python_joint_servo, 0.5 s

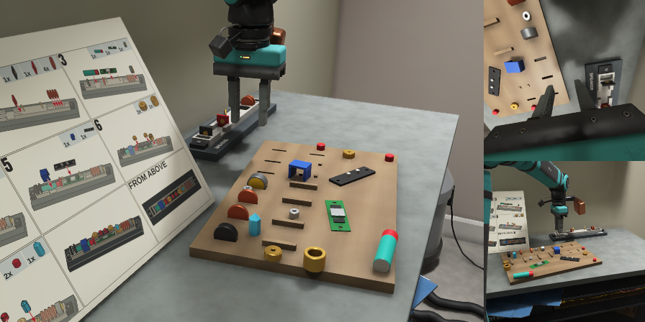R joints 19 11 98 0 70 50, 718 -226 92, 0 -1 -100, 93 36 0, 38. Camera 218 395 358, 58 -71 -40, -77 -64 1
arm.servo_j([0.329, 0.191, 1.712, -0.007, 1.230, 0.878])
arm.gripper.move(0.038)

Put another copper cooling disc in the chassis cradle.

arm.servo_j([0.188, 0.004, 1.986, 0.002, 1.148, 0.985])
